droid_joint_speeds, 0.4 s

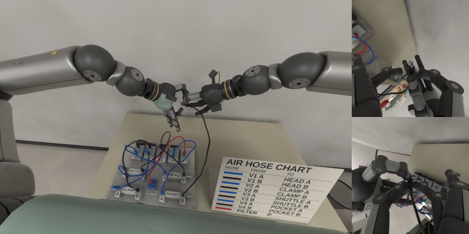R joints 124 51 -115 128 -25 11 -109, 478 -1 1233, 20 76 -62, 38 -64 -67, 7, tips 0 -13 145, 23 80 144, 0 11 146, -23 78 145. L joints 101 50 -84 134 -53 -7 -35, 485 9 1221, 39 -63 -67, 70 -27 67, 30, tips 0 25 128, 23 -100 131, 0 -23 130, -23 -102 130. Torso joints 830. Base. Head 6 49. Camera 132 8 1553, 65 7 -76, 10 -99 0

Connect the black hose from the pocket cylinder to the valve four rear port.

[0.00, 0.00, 0.00, 0.00, 0.00, 0.00, 0.00, 1.00, 0.000, 0.000, 0.000, 0.000, 0.000, 0.000, 0.000, 0.000, 0.000, 0.000, 0.000, 0.000, 0.00, 0.01, 0.00, -0.01, 0.00, 0.01, -0.01, 0.76, 0.000, 0.000, 0.000, 0.000, 0.003, 0.001, 0.000, 0.000, 0.000, 0.000, 0.000, 0.000, 0.000, 0.000, 0.000, 0.000, 0.00, 0.00]
